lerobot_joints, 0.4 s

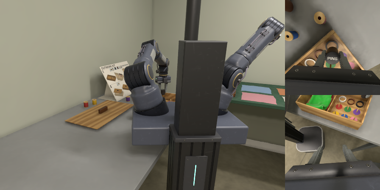R joints 54 35 31 94 -4 62 -115, 427 -322 170, 0 59 -81, 100 0 0, 60. L joints -18 78 -3 41 -17 68 42, 640 6 87, 0 0 -100, 30 -95 0, 38. Torso joints 580. Base. Camera -803 212 510, 95 -3 -30, -3 -100 1
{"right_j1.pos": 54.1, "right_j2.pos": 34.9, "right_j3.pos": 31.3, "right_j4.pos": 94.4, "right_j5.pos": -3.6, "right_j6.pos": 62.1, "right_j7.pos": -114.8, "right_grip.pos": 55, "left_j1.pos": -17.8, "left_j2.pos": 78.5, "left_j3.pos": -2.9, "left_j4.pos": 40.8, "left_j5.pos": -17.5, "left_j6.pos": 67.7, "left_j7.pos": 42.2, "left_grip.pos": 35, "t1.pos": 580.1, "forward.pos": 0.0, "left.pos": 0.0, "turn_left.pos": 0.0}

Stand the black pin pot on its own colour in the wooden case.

{"right_j1.pos": 54.1, "right_j2.pos": 34.9, "right_j3.pos": 31.3, "right_j4.pos": 94.4, "right_j5.pos": -3.6, "right_j6.pos": 62.1, "right_j7.pos": -114.8, "right_grip.pos": 55, "left_j1.pos": -17.6, "left_j2.pos": 79.2, "left_j3.pos": -3.0, "left_j4.pos": 40.8, "left_j5.pos": -17.5, "left_j6.pos": 66.8, "left_j7.pos": 42.2, "left_grip.pos": 29, "t1.pos": 580.1, "forward.pos": 0.0, "left.pos": 0.0, "turn_left.pos": 0.0}
